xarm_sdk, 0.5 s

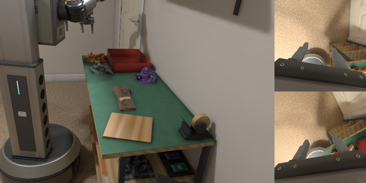R 610 -208 166, 21 -1 -98, -3 -100 0, 69. L 617 4 166, 20 -1 -98, -2 -100 0, 70. Base. Camera -1316 -643 608, 90 -1 -44, 3 -100 8
right.set_servo_cartesian([610.3, -208.3, 166.0, 179.9, -12.0, -1.5])
right.set_gripper_position(533)
left.set_servo_cartesian([617.3, 3.6, 166.0, 179.8, -11.8, -1.4])
left.set_gripper_position(544)
base.move(0.0, 0.0, 0.0)

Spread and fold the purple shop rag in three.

right.set_servo_cartesian([609.4, -209.2, 166.1, 180.0, -12.1, -1.5])
left.set_servo_cartesian([616.7, 3.3, 166.5, 179.8, -11.9, -1.4])
base.move(-0.1, 0.0, -16.7)
